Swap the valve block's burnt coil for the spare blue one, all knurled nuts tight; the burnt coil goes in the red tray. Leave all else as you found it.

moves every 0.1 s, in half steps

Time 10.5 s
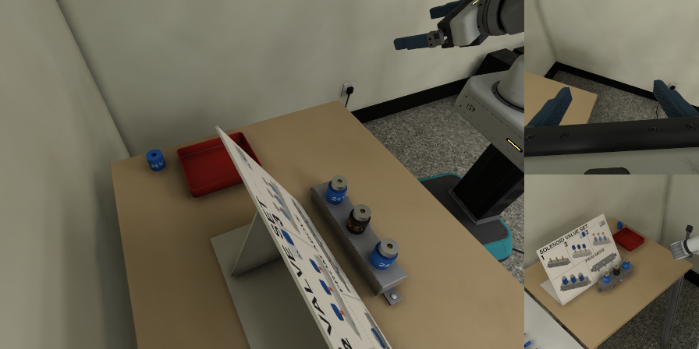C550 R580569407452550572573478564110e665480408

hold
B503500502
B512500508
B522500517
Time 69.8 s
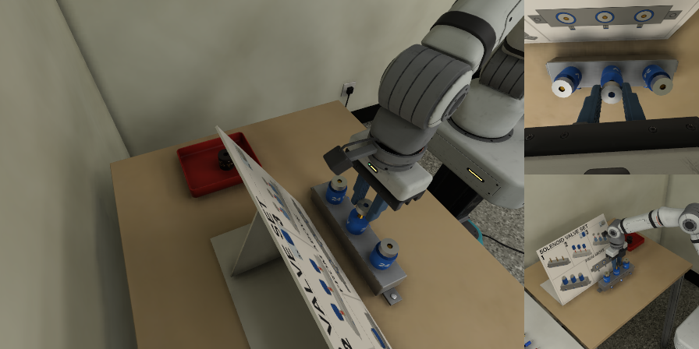C550 R544604320500600500455500589026e607503373

R498512501
R498516501
R500516500500508500500
R502510499501548502500
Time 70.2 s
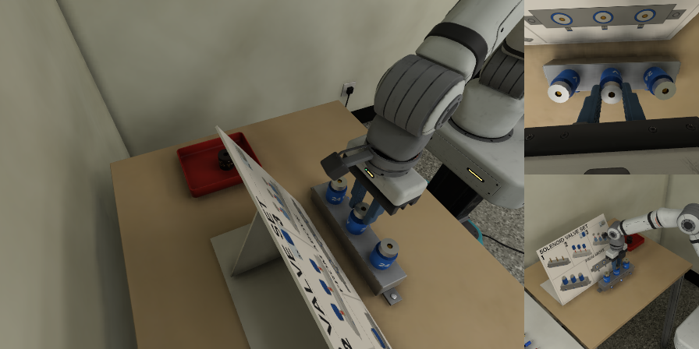C550 R544607320501600500457500590026e606504372

R500504500501594502500
R500502500500614500500
R500502500500618500500
R500502500501620502500
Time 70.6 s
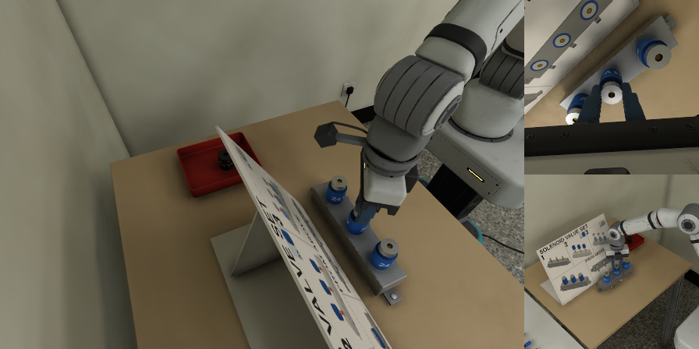C550 R544608321500600500533500594026e606504373

R500502500501620502500
R500502500500620500500
R500502500500620500500
R500502500500620500500
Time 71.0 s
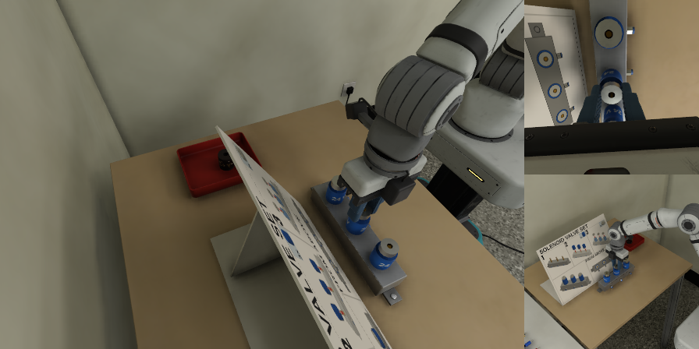C550 R544608321500600500594500533026e606504373

R500502500500618500500
R500502500500618500500
R499502498500620500500
R499502498500620500500
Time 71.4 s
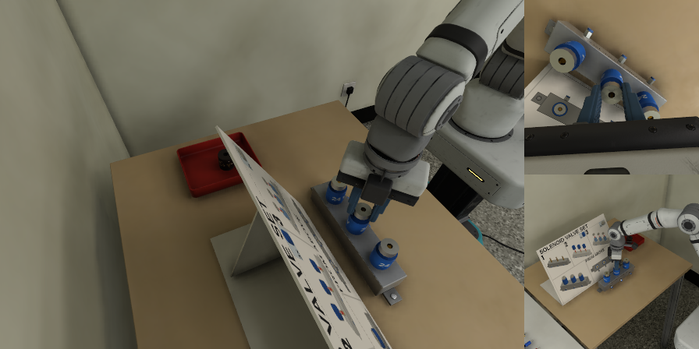C550 R544608321500600500585500447026e606504373

R499502498500620500500
R500502500500620500500
R500502500500620500500
R500502500500620500500
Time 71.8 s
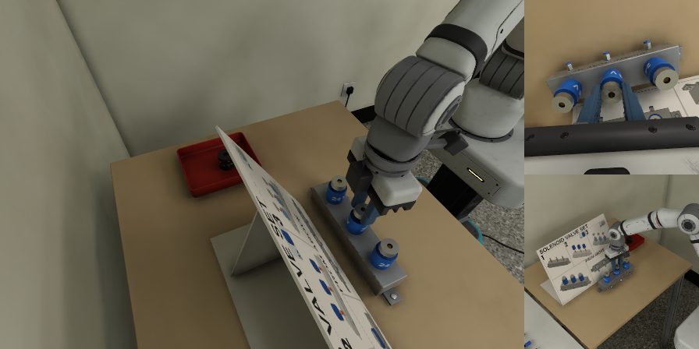C550 R544608321500600500511500401026e606504373

R500502500501620502500
R500502500502618499500
R500502500500618500500
R500502500500620500500
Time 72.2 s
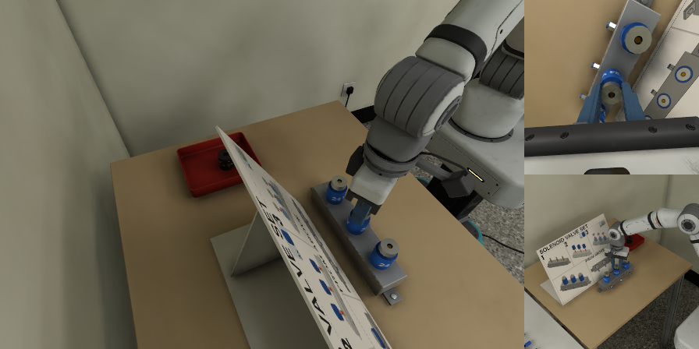C550 R544608320500600500438500421026e606504373

R500502500500620500500
R500502500500618500500
R500502500502618499500
R500500500502620499500
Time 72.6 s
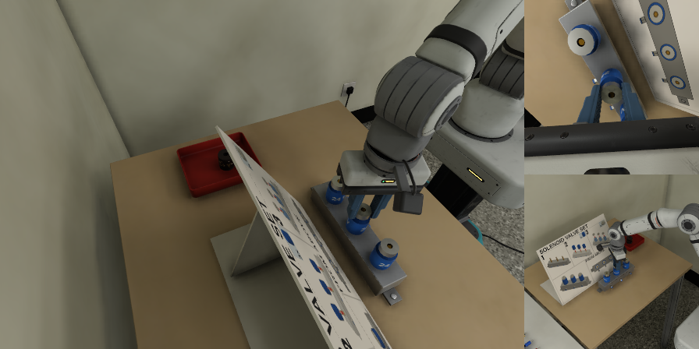C550 R544608320500600500401500510026e606504373

R500500500500612500500
R500500500500568500500
R500500500500524500500
hold
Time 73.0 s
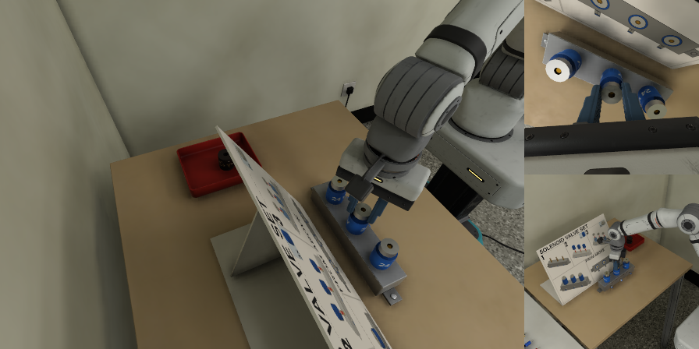C550 R544608320500600500420500560026e606504373

hold
R500500500500500500514
hold
hold
hold
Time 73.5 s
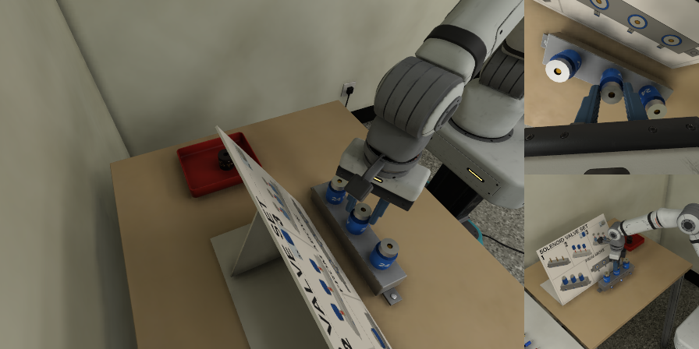C550 R544608320500600500420500560035e606504373

hold
hold
R500500500500492500500
R500500500500450500500
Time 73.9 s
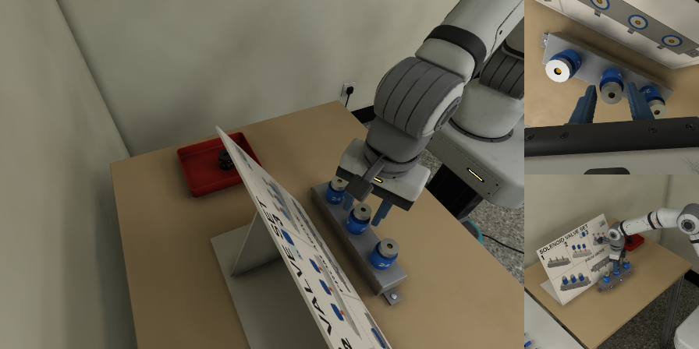C550 R544608320500600500419500558040e606504372

R500500500500404500500
R500500500500386500500
R500500500500382500500
R500500500500382500500
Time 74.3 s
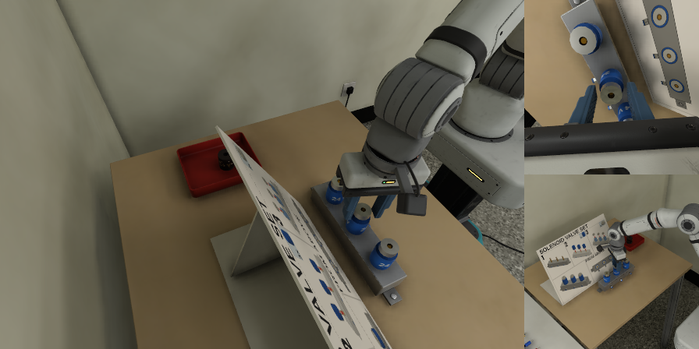C550 R544608320500600500402500483040e606504372

R500500500500382500500
R500498500499382498500
R500498500499380498500
R501500502500380500500
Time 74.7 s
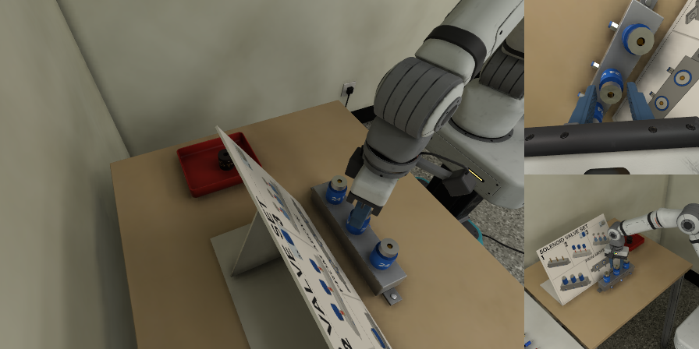C550 R544608320500600500453500412040e606504372

R503500501500382500500
R502500499500382500500
R500500500500382500500
R500500500500382500500
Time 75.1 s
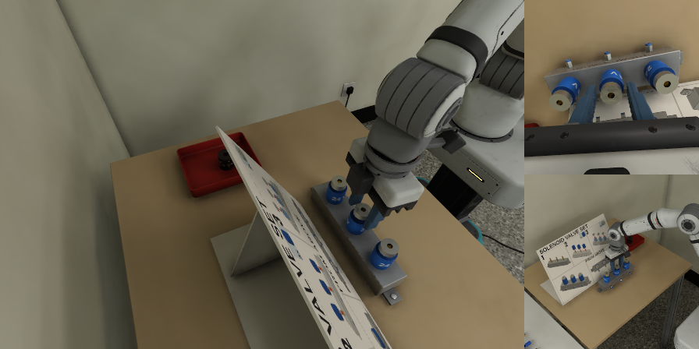C550 R544608320500600500539500408040e606504372

R500498500500382500500
R500500500500382500500
R500500500500382500500
R500500500502382499500
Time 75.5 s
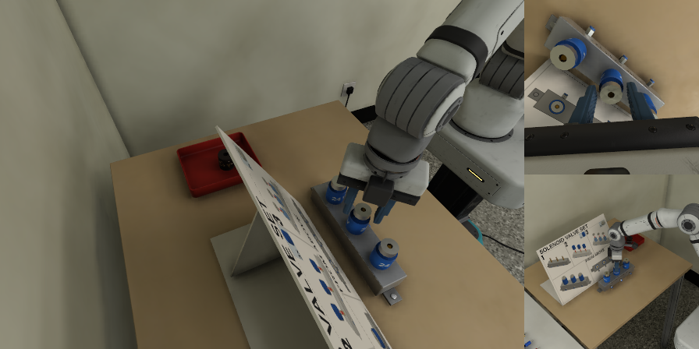C550 R544608320500600500596500473040e606504373

R500500500502382499500
R500500500499382498500
R500498500499382498500
R500498500500380500500
